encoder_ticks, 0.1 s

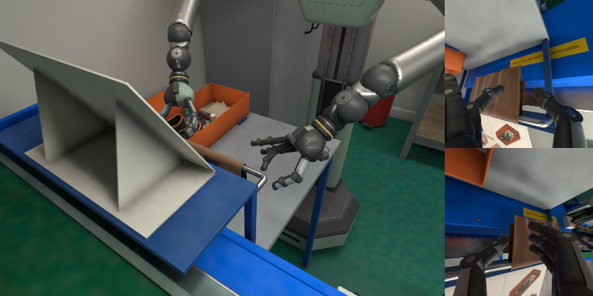R joints 84 42 -106 76 -20 1 -1, 778 -183 216, 62 45 -64, -59 81 0, 34, tips 0 -26 145, 23 24 146, 0 25 147, -23 25 147. L joints 78 37 -97 74 -23 -3 -4, 787 132 210, 62 -46 -64, 59 80 0, 50, tips 0 34 145, 23 -102 130, 0 -33 147, -23 -103 129. Torso joints 888. Base. Camera 1274 372 711, -62 -49 -61, -59 80 -5
3005,2527,843,2916,1825,2062,2040,34,0,-26,145,23,24,146,0,25,147,-23,25,147,2940,2469,948,2885,1781,2010,2002,50,0,34,145,23,-102,130,0,-33,147,-23,-103,129,888,0,0,2048

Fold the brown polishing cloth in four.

3001,2527,841,2902,1830,2083,2028,51,0,-36,145,23,34,146,0,35,147,-23,35,147,2940,2469,948,2886,1781,2010,2002,50,0,34,145,23,-102,130,0,-33,147,-23,-103,129,888,0,0,2048
